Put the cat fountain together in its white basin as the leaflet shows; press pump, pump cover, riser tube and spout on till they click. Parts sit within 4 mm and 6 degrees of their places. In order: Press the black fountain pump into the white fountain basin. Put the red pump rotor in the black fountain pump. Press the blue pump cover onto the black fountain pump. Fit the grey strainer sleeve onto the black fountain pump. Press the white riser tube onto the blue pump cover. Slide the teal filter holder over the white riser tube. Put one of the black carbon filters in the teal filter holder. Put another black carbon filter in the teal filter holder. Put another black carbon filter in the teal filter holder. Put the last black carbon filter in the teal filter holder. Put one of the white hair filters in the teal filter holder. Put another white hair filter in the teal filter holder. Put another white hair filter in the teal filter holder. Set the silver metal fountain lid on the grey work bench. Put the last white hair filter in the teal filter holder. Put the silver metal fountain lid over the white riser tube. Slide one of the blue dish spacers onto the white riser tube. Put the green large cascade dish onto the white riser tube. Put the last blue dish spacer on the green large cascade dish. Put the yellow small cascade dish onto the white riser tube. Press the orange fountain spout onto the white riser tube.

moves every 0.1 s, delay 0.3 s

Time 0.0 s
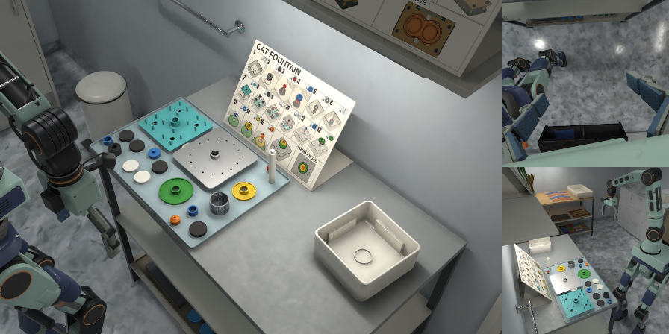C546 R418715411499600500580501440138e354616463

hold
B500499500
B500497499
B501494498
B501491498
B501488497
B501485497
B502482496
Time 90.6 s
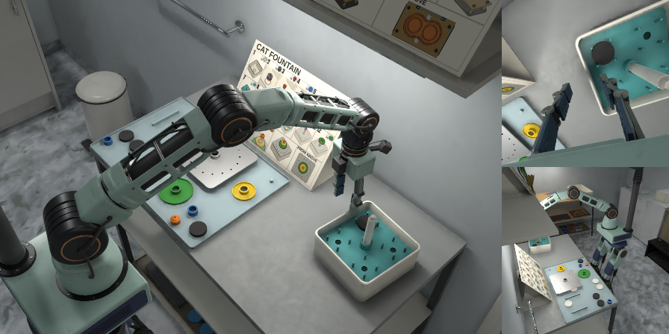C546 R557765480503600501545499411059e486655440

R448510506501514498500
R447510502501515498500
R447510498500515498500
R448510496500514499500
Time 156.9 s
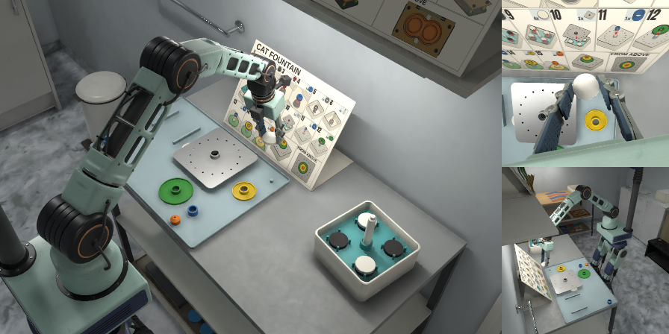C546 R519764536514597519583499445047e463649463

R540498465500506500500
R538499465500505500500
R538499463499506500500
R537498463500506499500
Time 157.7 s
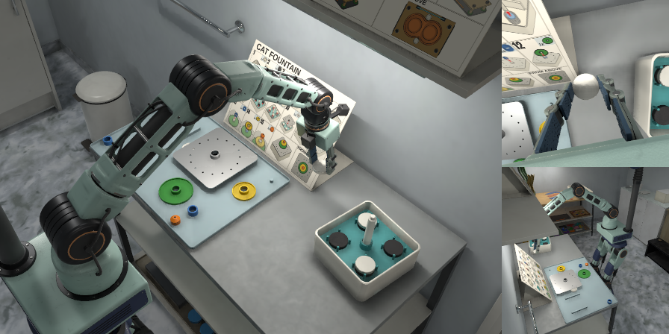C546 R553763504517597517572499431047e479651448

R532498459500505500500
R531499458500505500500
R531498457499505499500
R530499457499504499500
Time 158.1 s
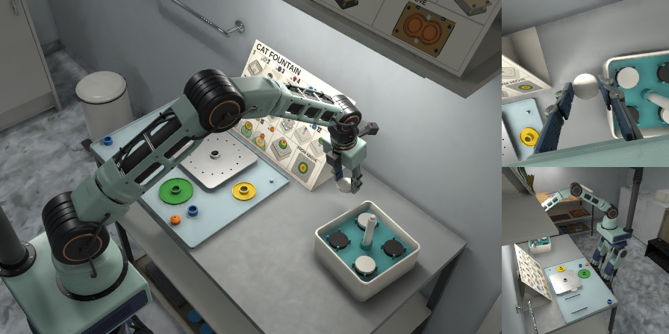C546 R567762486517597515567500425047e485653440

R530500457500504500500
R530504456500504500500
R528508458500504499500
R523515466500503499500
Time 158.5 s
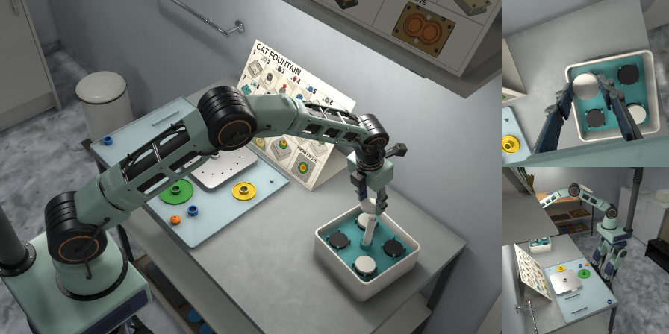C546 R580762467518597514561499421047e491657431

R518520475500502499500
R510521486
R503516496
R500509501
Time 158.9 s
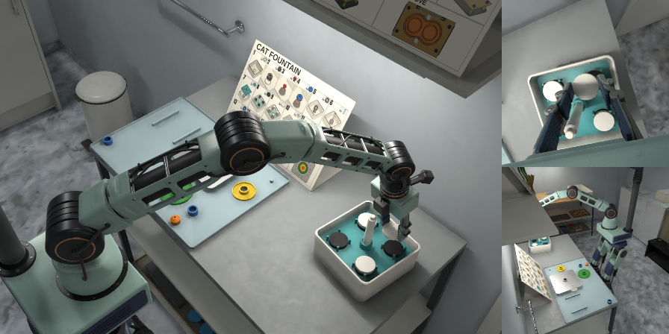C546 R590768452519597513558500418047e498666424

hold
hold
hold
R499500500500500501500
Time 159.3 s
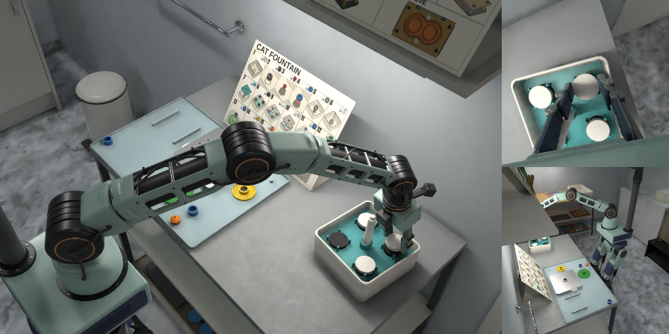C546 R591772451520597513558499418047e499668424

R499502500
R500504499
R500505500
R500506500
R500506500
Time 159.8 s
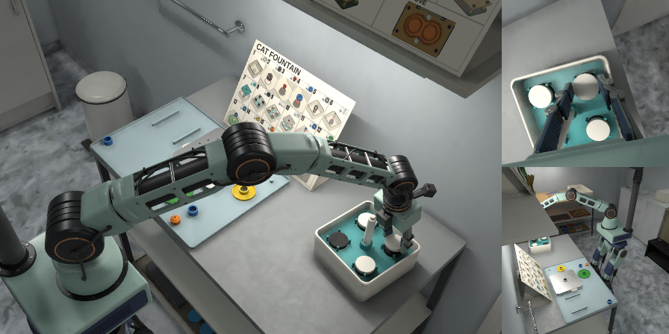C546 R591773451519597513558500418047e499669424

R500505500
R500504500
hold
hold
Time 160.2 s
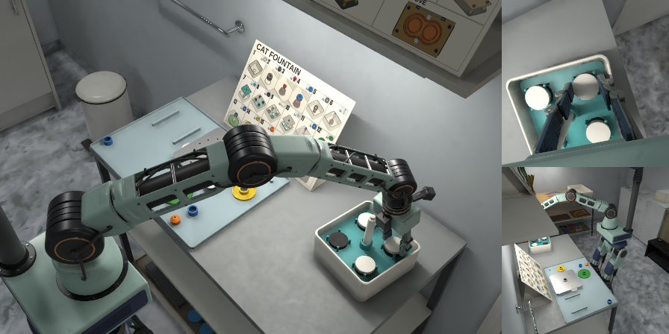C546 R591776451519597513558500418047e500671424

hold
R501500500500500500510
R501500500500500500507
R500500500
hold
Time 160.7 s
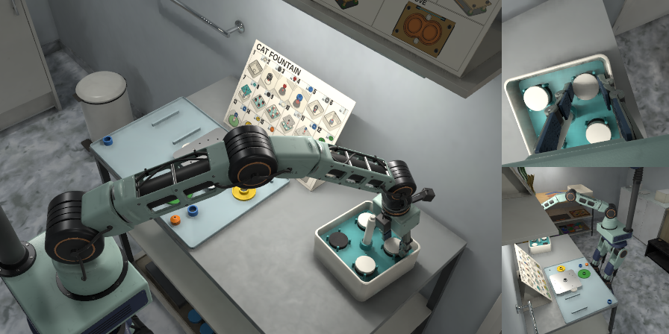C546 R591776451519597513558500418047e500671424

R500495500
R500486500
R497476504
R491469512
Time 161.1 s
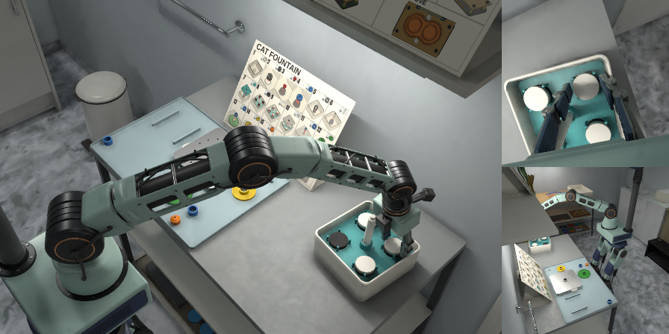C546 R591776451519597513558500418054e500671424

R483471523499500501500
R475483534
R470495541499500502492
R469501542499500502500
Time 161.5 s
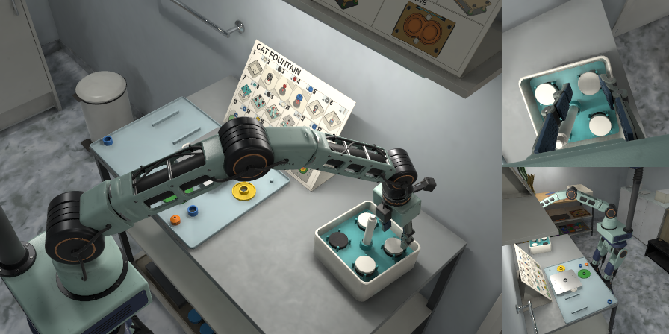C546 R589765454519597513558499418054e495662426

R468504542498500502500
R468506541498500502500
R466507541499500503500
R464506539499500503500
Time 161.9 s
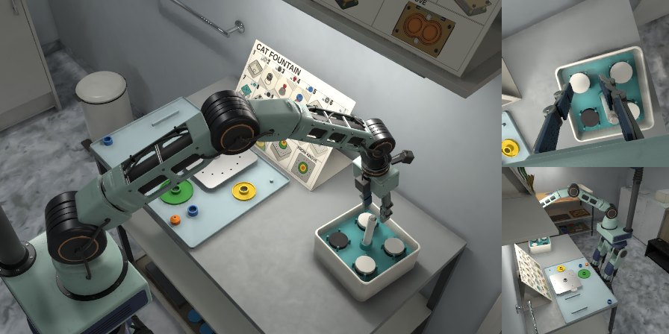C546 R576763472517598511557499418046e488656437

R462506537499500502500
R461506535498500502500
R459507534498500503500
R458506532498500503500
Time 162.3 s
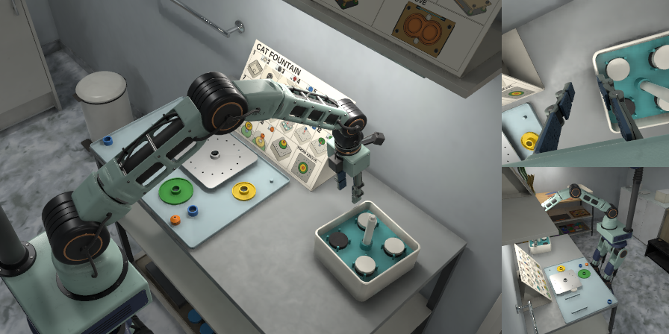C546 R561765489514599509557499418046e482654447

R457506530499500503500
R457506528499500503500
R455507528499500503500
R454507527498500503500
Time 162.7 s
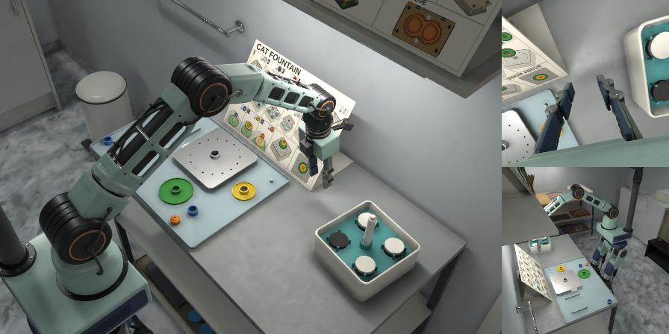C546 R543768504511599506557499418046e474652456

R453506526
R453506526498499502500
R454506526498500503500
R455506527499500503500
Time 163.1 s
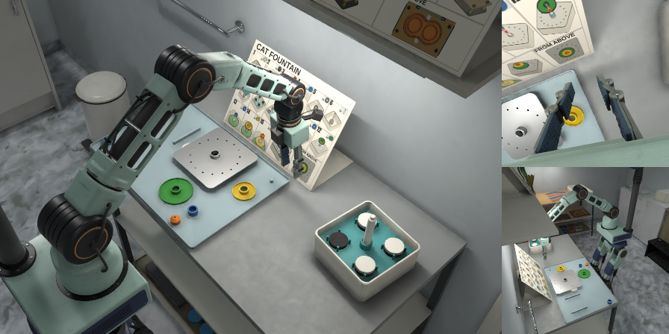C546 R523771516507600504557499418046e465651463

R454506527499500503500
R453507526
R454507526499500502500
R455506525499500502500
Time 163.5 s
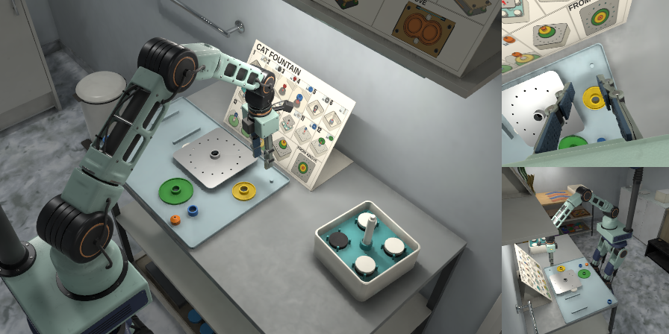C546 R503774528504600502557499418046e456652471

R456506525499500502500
R462505522
R470505516
R482505510500500501500
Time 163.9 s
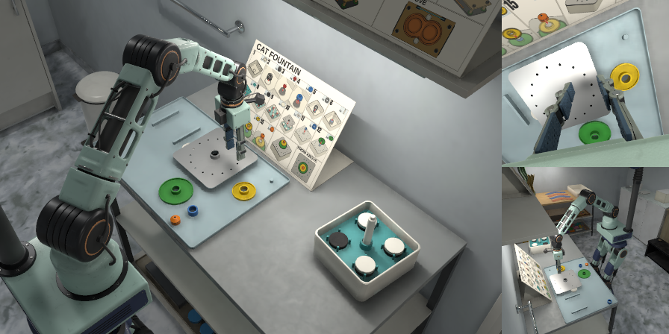C546 R483776539502600500557499418046e447655477

R491505506
R497503502
hold
R500499500
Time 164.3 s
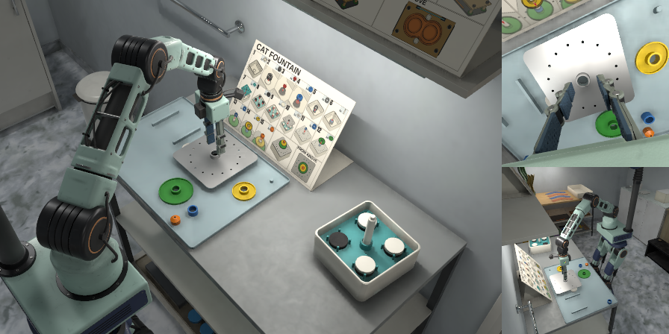C546 R472779546501600499557499418046e443657481

hold
R501503500
R500508500
R500513500
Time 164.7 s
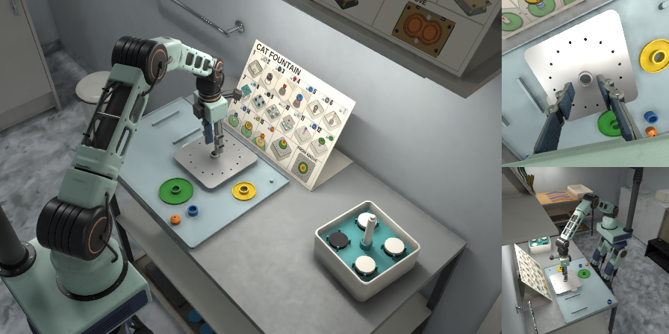C546 R471779546500600499557499418046e443657481

R500515500
R500515500
R501511500
R500506500
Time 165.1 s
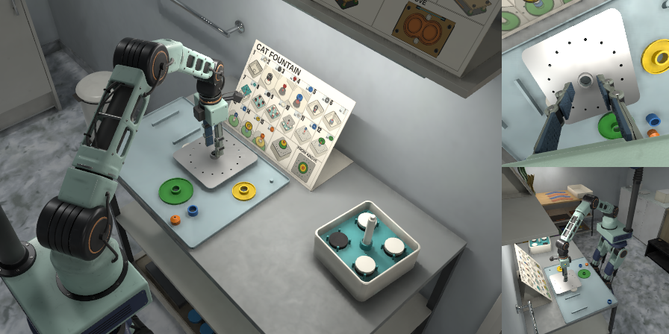C546 R471783546500600499557499418046e444660482

R500502500
hold
R500500500500500500474
hold
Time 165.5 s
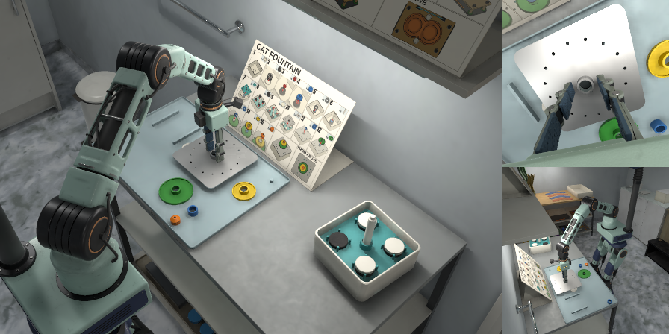C546 R472787546500600499557499418046e444662483

hold
hold
hold
hold
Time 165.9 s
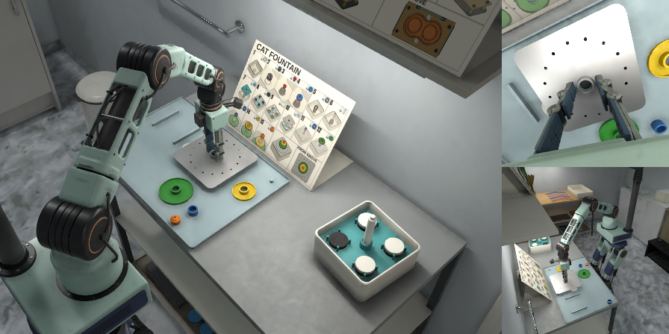C546 R472787546500600499557499418031e444662483

hold
hold
R500490500
R501481497
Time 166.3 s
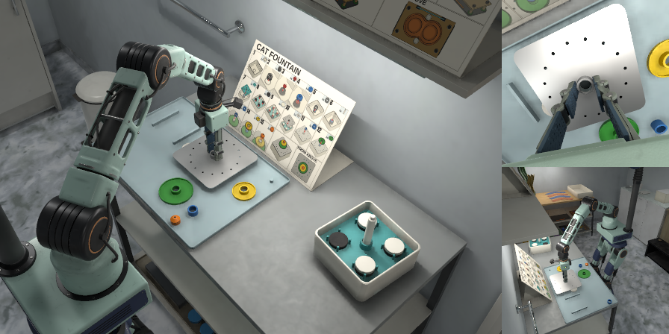C546 R471787546500600499557499418031e444662483

R506474484
R511475469
R514482458
R515492453
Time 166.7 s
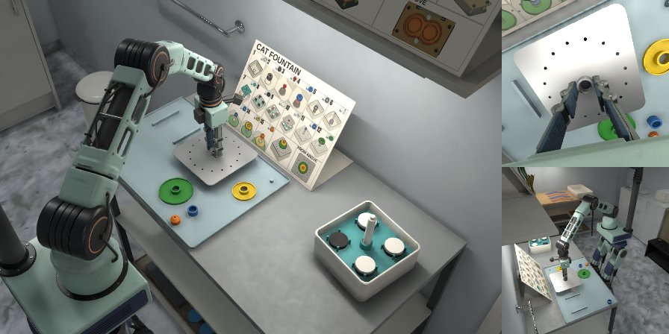C546 R472781543501600499557499418031e444656480

R516499451
R517501449
R517502449
R517503450
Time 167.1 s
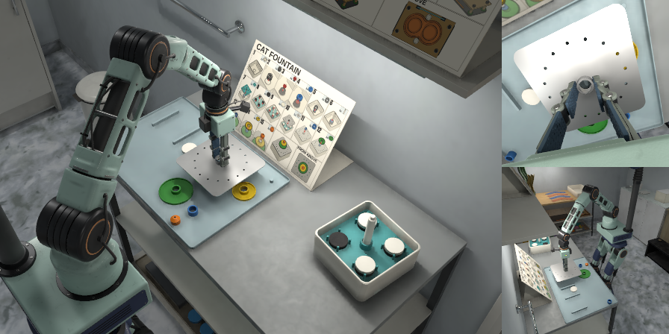C546 R479776524500600500557500418031e447644469

R517504450
R516504450
R516504450
R517504450
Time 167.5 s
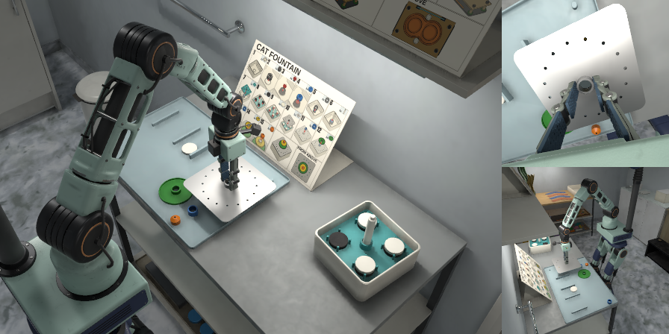C546 R486778501500600500557500418031e453638459

R517504450
R516505450
R516506451
R516507452
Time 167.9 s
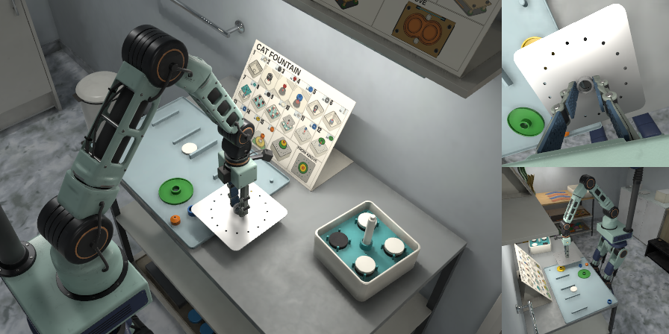C546 R493780479500600500557500418031e459634449

R514508457
R511510464
R507512479
R503512491
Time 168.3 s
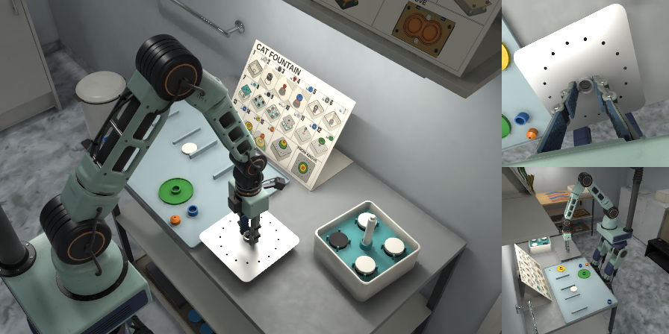C546 R500783458499600500557500418031e467634438

R501507498
hold
hold
R500500500
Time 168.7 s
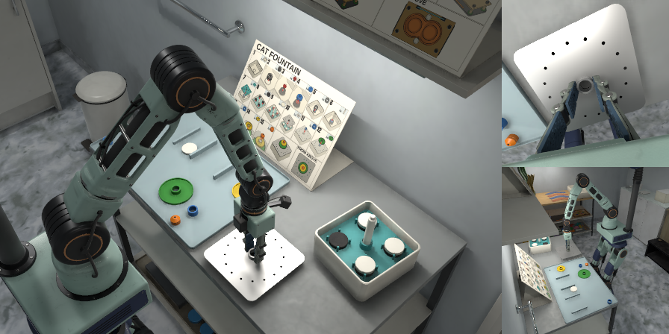C546 R502788453499600499557500418031e472636437

R500501500
R500502500
R500504500
R500505500
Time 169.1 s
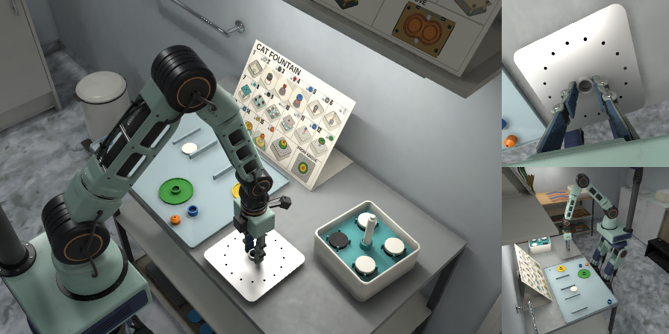C546 R502788452499600499557500418031e472637437

R500504501
R500504501
hold
hold
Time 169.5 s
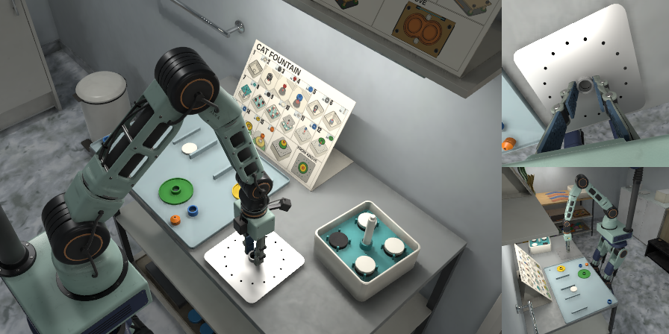C546 R501790453499600499557500418031e473638438

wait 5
R500499500
R500500500500500500510
hold
hold
hold
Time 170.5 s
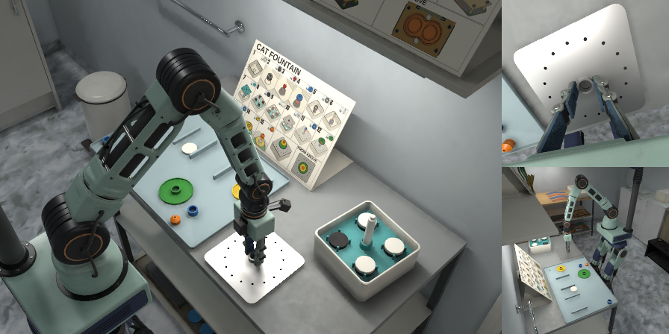C546 R501791453499600499557500418031e473639438

R500496499
R500487499
R497478505
R493471515500503500500
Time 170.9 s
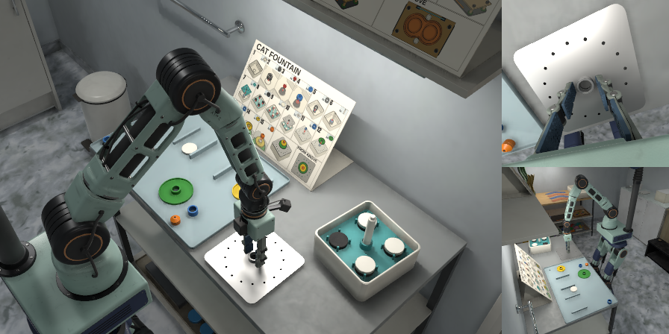C546 R502790453499600499557500418041e473638438

R487474527500506500500
R481484537500509500500
R478493544500512500518
R477498547500513500500
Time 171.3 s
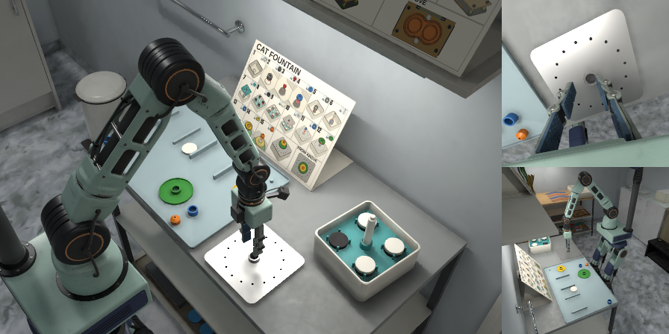C546 R499779459500600500553500415041e464631438

R477501547500514501500
R477503546500515501500
R477503546500516500500
R476503546500517500500
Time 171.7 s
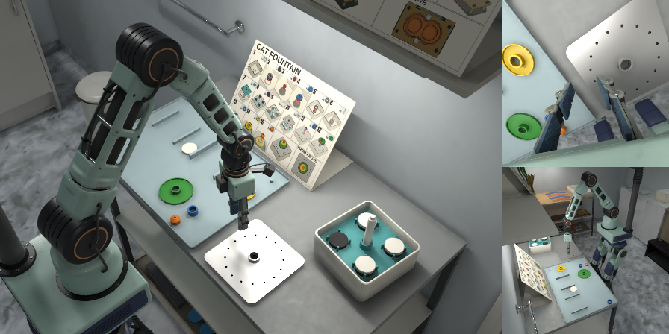C546 R489778479500600499536499407058e455632450

R477503546501517500500
R478504545501517500500
R477504545500517500500
R477504546500517500500
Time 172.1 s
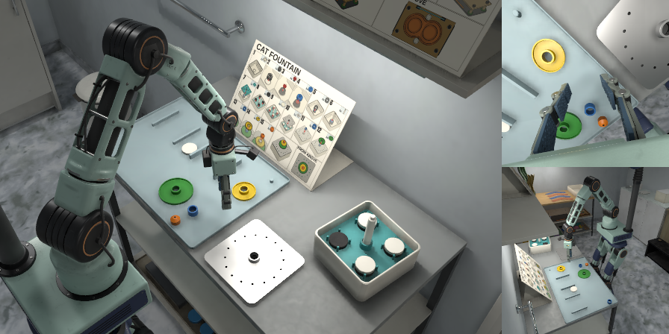C546 R479779499500600499511499401059e445637462

R477503546501517499500
R477503545501516499500
R477504546501515500500
R478504546500515500500
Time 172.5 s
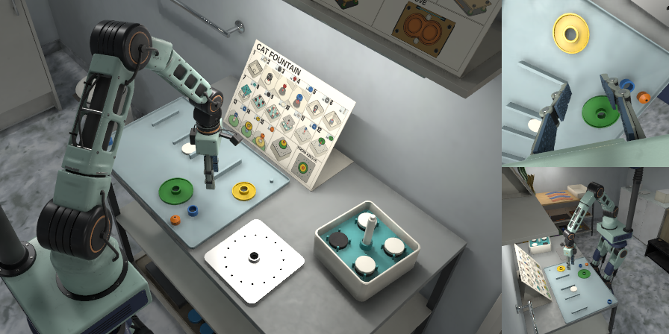C546 R469781519500600499485499401059e435644473

R478504546500514500500
R477504545501513500500
R478504543501511500500
R481503538501508500500
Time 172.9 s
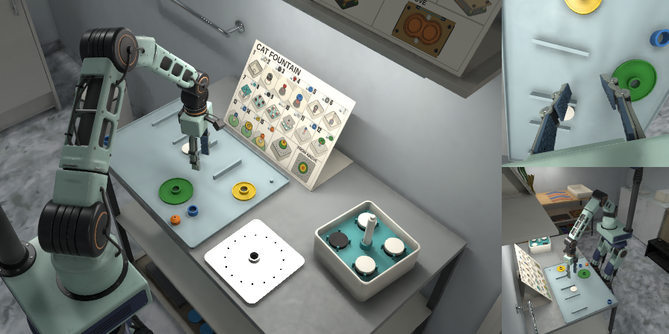C546 R460782539500600498463498407059e426654483

R485503530501506500500
R491504518
R496504509
hold
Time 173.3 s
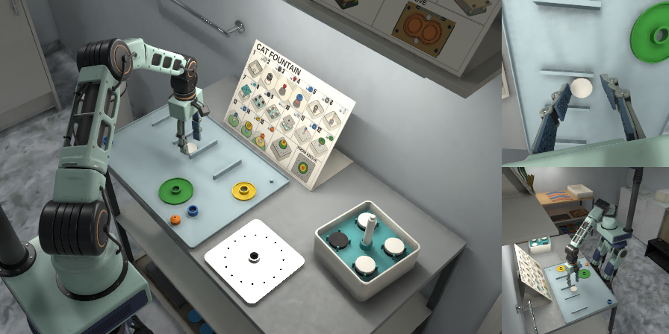C546 R451784556501600498451499413059e422666489

R500500501
hold
hold
R500505500
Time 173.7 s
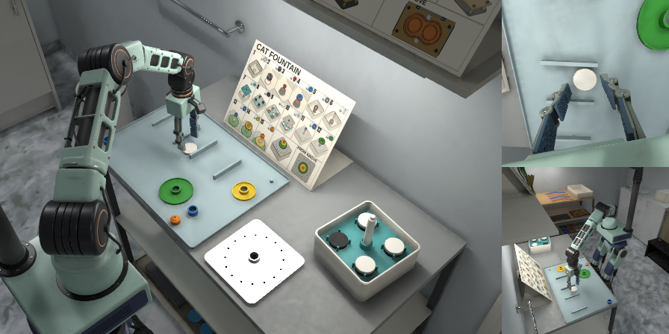C546 R450785558501600499450499413059e421668490

R501511500
R501514501
R500515500
R500512500
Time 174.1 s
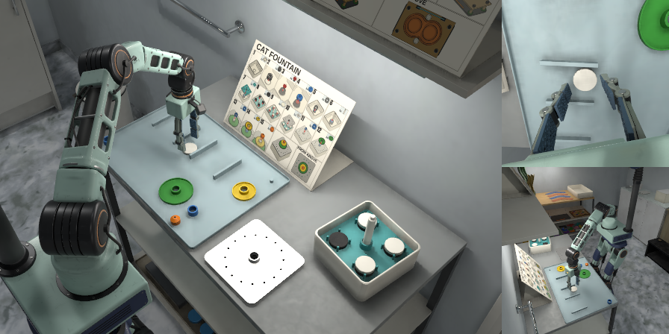C546 R450787558501600499450499413059e422669491

R500508500
hold
hold
R500500500500500500479
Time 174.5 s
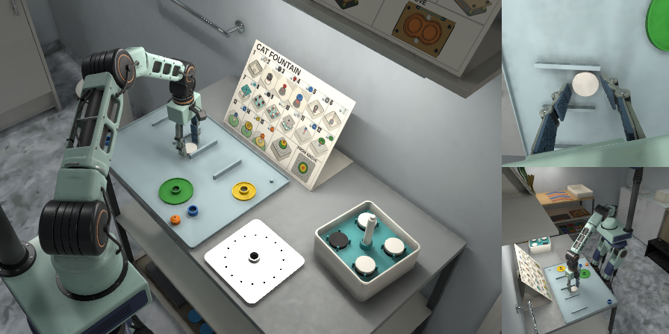C546 R450793558500600499450499413059e422673492

R500500500
hold
hold
hold
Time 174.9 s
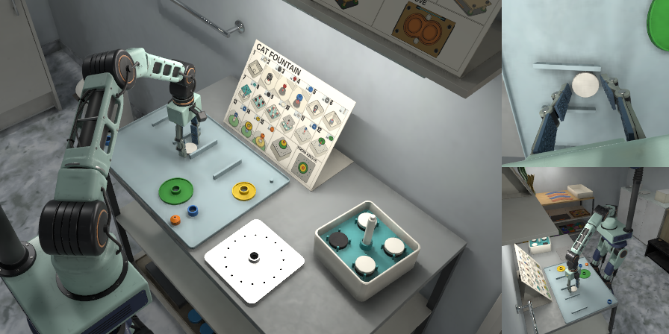C546 R450793558500600499450499413051e422673492

hold
hold
hold
R500491500
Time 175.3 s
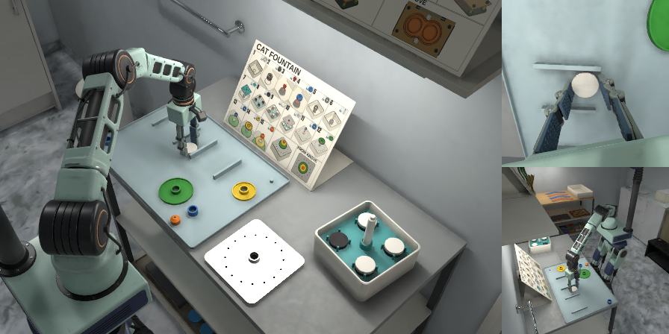C546 R450793558500600499450499413047e422673492

R501480499
R505469493500499500500
R510464486500497500500
R519469475500495500500
R527480465499492500500
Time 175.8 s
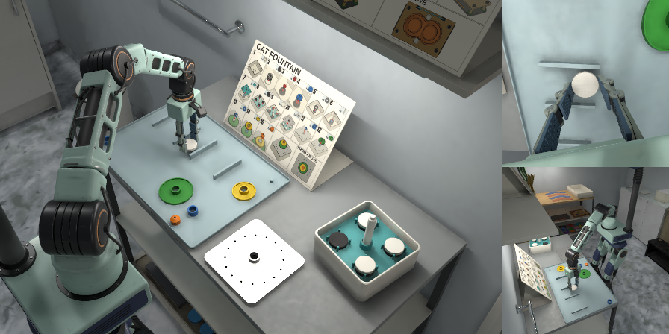C546 R451785557501600499451500413047e422667490

R530489460499491500500
R531493459499490500500
R531495458499489500500
R532496459499489500500
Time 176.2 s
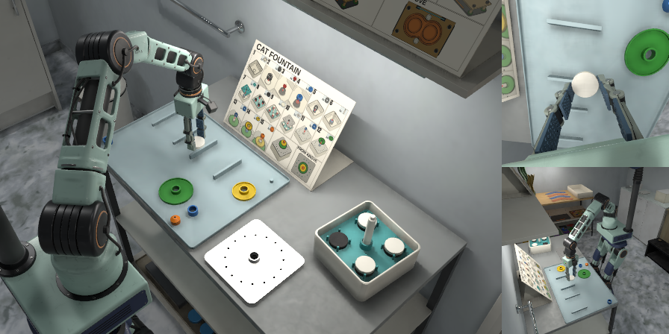C546 R462775544501600500460500408047e427652482

R531496459499488500500
R532496459499488500500
R533497460499487500500
R533497461500487501500
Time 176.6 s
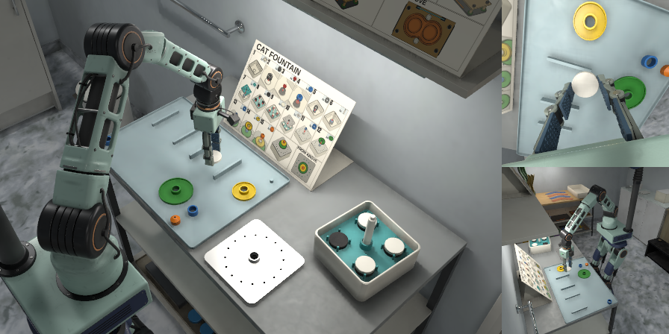C546 R475773525501600499477500403047e436643473

R535496461500487500500
R536496463499487500500
R536497465499487500500
R538497465499486500500
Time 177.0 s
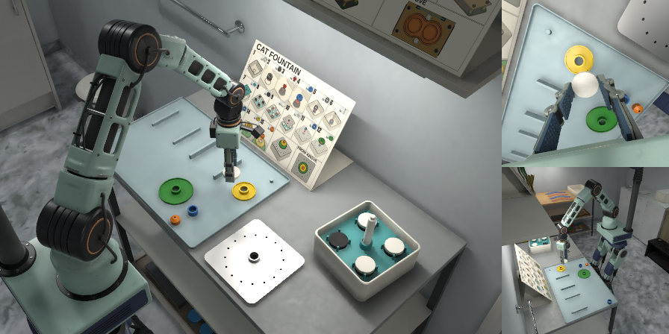C546 R490771508500600500497500400047e446638464

R540496466500486500500
R541496468500487500500
R542496469500488500500
R543497470500488499500
